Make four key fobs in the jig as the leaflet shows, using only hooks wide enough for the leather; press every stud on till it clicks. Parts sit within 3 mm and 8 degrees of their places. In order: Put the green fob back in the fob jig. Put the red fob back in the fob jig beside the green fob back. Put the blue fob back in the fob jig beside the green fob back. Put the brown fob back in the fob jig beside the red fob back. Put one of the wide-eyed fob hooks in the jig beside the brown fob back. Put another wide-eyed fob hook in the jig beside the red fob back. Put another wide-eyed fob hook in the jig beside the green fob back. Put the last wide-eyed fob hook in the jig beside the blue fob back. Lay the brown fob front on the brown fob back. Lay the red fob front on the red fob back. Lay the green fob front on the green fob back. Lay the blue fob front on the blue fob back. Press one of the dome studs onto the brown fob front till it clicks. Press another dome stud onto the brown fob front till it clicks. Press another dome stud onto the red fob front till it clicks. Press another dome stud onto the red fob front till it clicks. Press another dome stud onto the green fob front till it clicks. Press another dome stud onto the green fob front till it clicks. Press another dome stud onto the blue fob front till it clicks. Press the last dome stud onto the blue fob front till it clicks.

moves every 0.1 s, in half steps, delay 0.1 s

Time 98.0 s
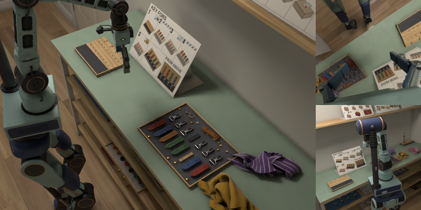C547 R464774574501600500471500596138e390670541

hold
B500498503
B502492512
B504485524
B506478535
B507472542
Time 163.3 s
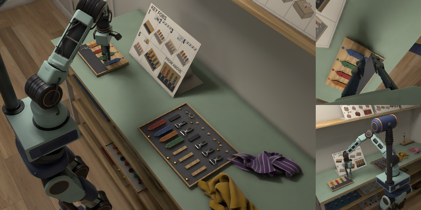C547 R440822635500600501476501403026e440701564

R577502421500554500500
R576504419499554502500
R576504419497552500500
R577504421498552499500
R577502421498552499500
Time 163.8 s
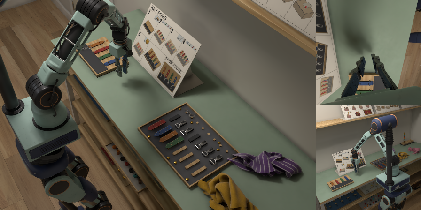C547 R460823612500600500432500427026e443694550

R577502421498552499500
R577504421500552500500
R577504421500552500500
R576502420497552500500
R577502421497554500500
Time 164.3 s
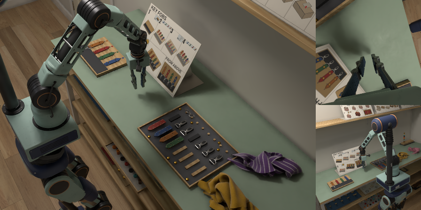C547 R481823590500600501405500469026e446691540

R577504421498552499500
R577504418498552499500
R577502421500552500500
R578504419500554500500
R578504419498554499500
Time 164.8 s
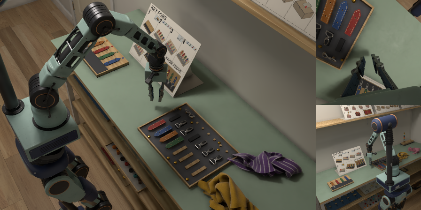C547 R502824568499600500402499518026e452693532

R577504421498552499500e528520471
R576504419498552499500
R577504418498552499500
R576504422498548499500
R570504430500540497500
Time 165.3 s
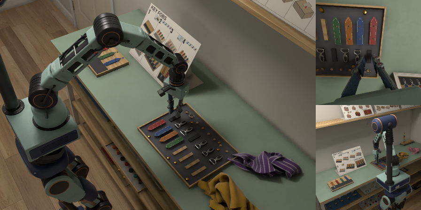C547 R523825545499600500423500564026e460699524

R561502438501530498500
R543502455500518500500
R524502473498508499500
R511500489
hold
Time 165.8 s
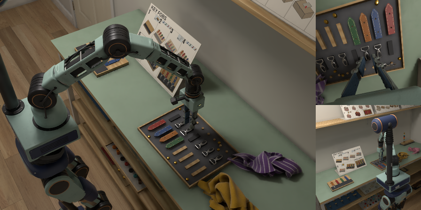C547 R536826531499600500441499581026e466706519

hold
hold
hold
R500508500500502500500
R498516499
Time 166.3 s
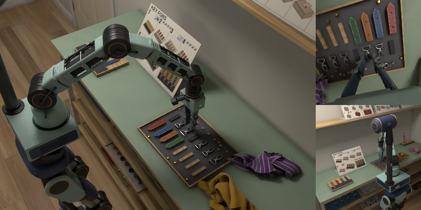C547 R537826531500600500441500581026e466706519

R497522498
R498524496
R500522497
R500516500
R500508500
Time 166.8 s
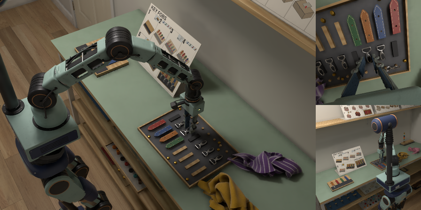C547 R537831530500600500441500581026e468709519

hold
hold
R500500500500500500486
hold
hold
hold
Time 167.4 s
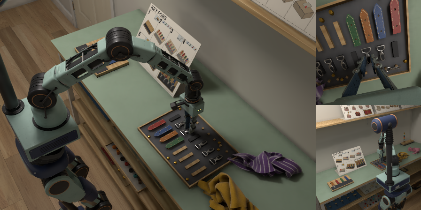C547 R537832530500600500441500581018e468709519

hold
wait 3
R500494500
R500486500
R499476502
R499470502
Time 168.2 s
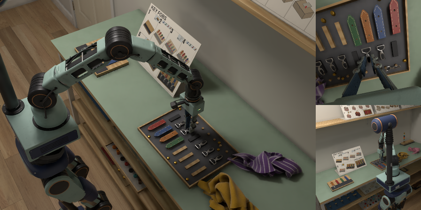C547 R537830530500600500441500581018e467708519

R500472500
R500480500
R501490498
hold
R500500500
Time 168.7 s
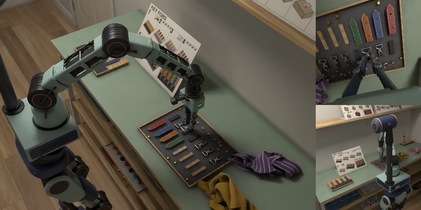C547 R537825530500600500441500581018e465705519

hold
R499500502
R492500507500496500500
R485500516500488500500
R469498534500476500500
R452498551500466500500
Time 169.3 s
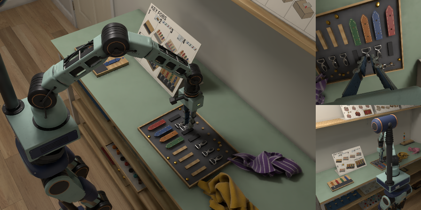C547 R535825532500600500438500579018e465704519

R437498565500456500500
R429498571502450501500
R425498576502448501500
R425498576500448503500
R425498576499446502500
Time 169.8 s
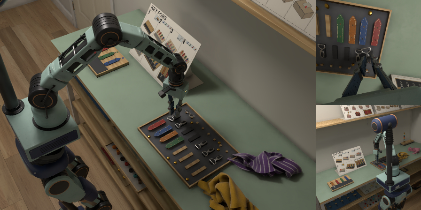C547 R518824549500600500412500547018e457697524

R425498576500446500500
R425498576502448501500
R425498576502448501500
R426498575502448501500
R426498575502448501500
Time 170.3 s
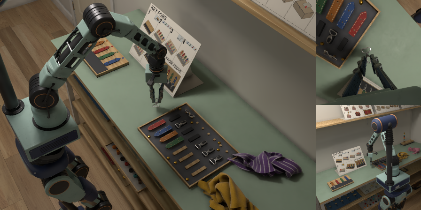C547 R498824570500600500400500498018e451692531

R425498576502448501500
R425498576500446500500
R426498575500448500500
R424498578502448501500
R425500576502448501500
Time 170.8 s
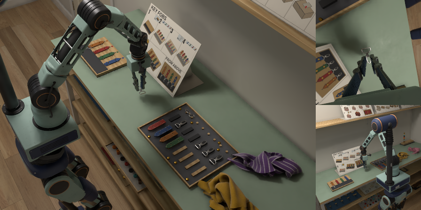C547 R478823591500600500413500451018e446691539

R426498575502446501500
R425498576502446501500
R425500576500448500500
R428500576500448500500
R425500576502448501500
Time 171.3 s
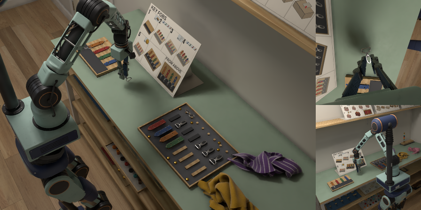C547 R458823612500600500448500415018e443694550

R425498576502446501500
R425498576503446500500
R425498576503448500500
R425498576502448501500
R426500575500448500500
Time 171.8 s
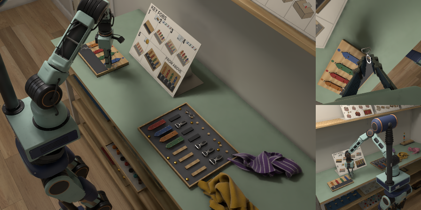C547 R438823633500600500496500400018e441701563

R425500576500446500500
R426500575503448500500
R431500573503452500500
R437506565502460501500
R447512555502468501500
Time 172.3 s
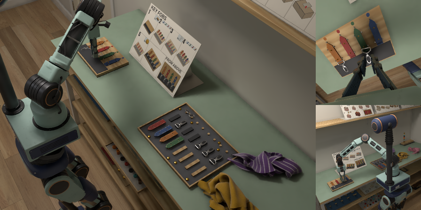C547 R418822654500600500543500410018e435712578

R463514537503480500500
R482514519503492500500
R495510506
hold
R500500500500500500500
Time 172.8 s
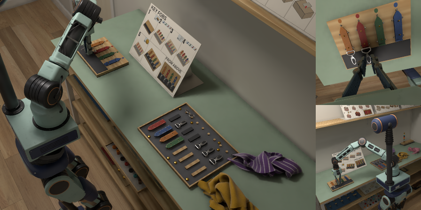C547 R410826663500600500557500418018e430719586

hold
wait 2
R500504500
R500508500500498500500
R499514502
R497516500
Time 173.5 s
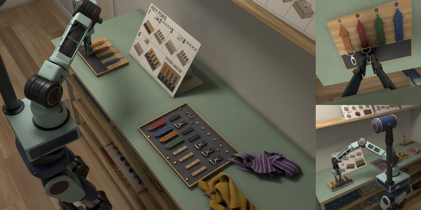C547 R410826663500600500558500418018e430720586

R498512499
R500508500
hold
R500502500498500499515
R500500500498500499508e504506501
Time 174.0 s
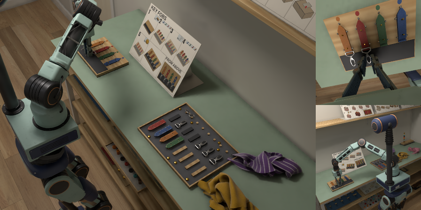C547 R410829663500600500558500418018e430721587

R500500500500500500500
hold
hold
hold
R500492500500500500540
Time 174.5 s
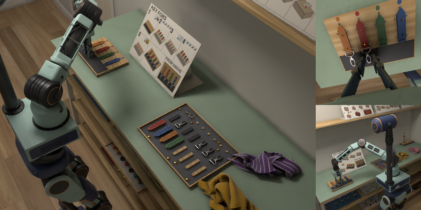C547 R410829663500600500558500418026e431722587

R501478498500502500500
R509462492500506500500
R522452482500512500500
R544466463499526502500
R565486446497542500500
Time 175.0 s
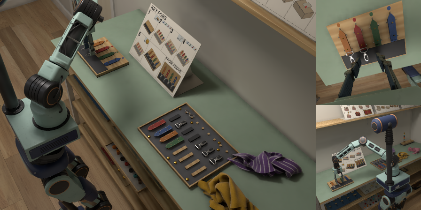C547 R413821660500600500552500414064e432717583

R579500435497554500500
R581502432497560500500
R583504430494562501500
R581504432494560501500
R583504430496562499500
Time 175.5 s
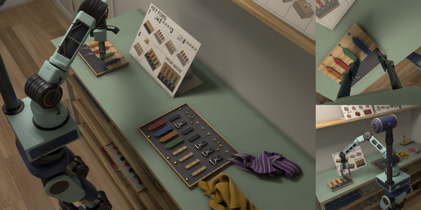C547 R434821642499600498502498400066e440706570

R584504428496562499500
R581504432496560499500
R583504430494562498500
R581504432494562498500
R581504432494560498500
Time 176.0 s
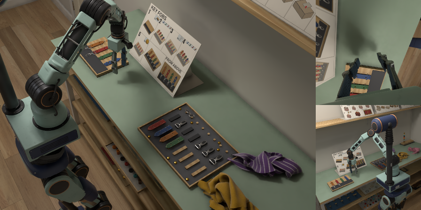C547 R456822622498600496446495416066e444700558

R585506430495562496500
R581504432495560496500
R581504429495560496500
R581504432495560496500
R583504430495562496500
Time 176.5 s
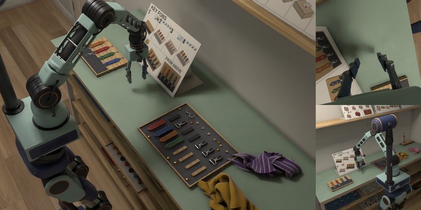C547 R479824603497600494408495460066e448697550

R581506432494562495500
R585506430494562495500
R581506432494560495500
R583504430494560495500e527516478
R581504432495560493500e529520479
